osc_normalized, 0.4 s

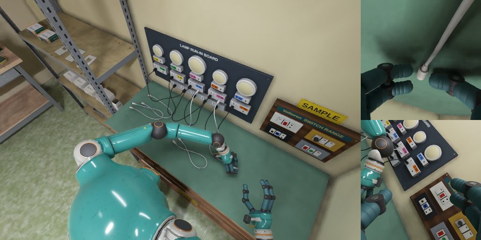R 381 -367 259, 80 60 7, 27 -46 85, 79, tips 0 -48 146, 12 47 147, -12 48 147. L 502 -269 11, 1 -60 -80, 94 27 -20, 18, tips 0 18 130, 12 -17 131, -12 -17 131. Base. Camera 93 -286 1024, 40 39 -83, 61 -79 -7

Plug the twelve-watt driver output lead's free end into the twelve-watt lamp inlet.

[0.000, 0.000, 0.000, 0.000, 0.000, 0.000, -0.26, 0.000, 0.000, 0.000, 0.000, 0.000, 0.000, 0.000, 0.000, 0.000, 0.004, -0.005, -0.039, 0.000, 0.000, 0.000, 0.88, 0.000, -0.027, -0.002, 0.000, 0.031, -0.001, 0.000, 0.038, -0.002, 0.000, 0.000, 0.000]
